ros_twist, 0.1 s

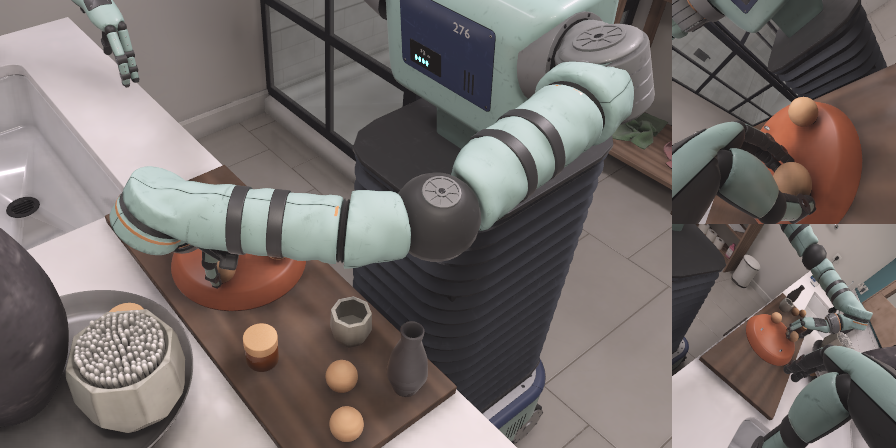R 481 -299 196, 0 0 -100, 7 100 0, 81, tips 13 -10 103, 18 89 104, 3 90 105. L 518 34 62, 1 -1 -100, 80 59 0, 33, tips 15 -15 105, 18 -61 105, 3 -61 105. Base. Camera 771 604 696, -45 -58 -68, -79 61 0

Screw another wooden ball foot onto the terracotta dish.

right_twist: {linear: {x: 0.000, y: 0.000, z: 0.000}, angular: {x: 0.00, y: 0.00, z: 0.00}}
right_gripper: {position: 0.081}
right_thumb: {thumb_x: 0.000, thumb_y: 0.000, thumb_z: 0.000}
right_index: {index_x: 0.000, index_y: 0.000, index_z: 0.000}
right_middle: {middle_x: 0.000, middle_y: 0.000, middle_z: 0.000}
left_twist: {linear: {x: -0.005, y: -0.002, z: -0.002}, angular: {x: 0.01, y: 0.04, z: 0.93}}
left_gripper: {position: 0.036}
left_thumb: {thumb_x: 0.000, thumb_y: 0.021, thumb_z: 0.003}
left_index: {index_x: 0.001, index_y: -0.024, index_z: 0.001}
left_middle: {middle_x: -0.001, middle_y: -0.017, middle_z: 0.001}
cmd_vel: {linear: {x: 0.000, y: 0.000}, angular: {z: 0.00}}
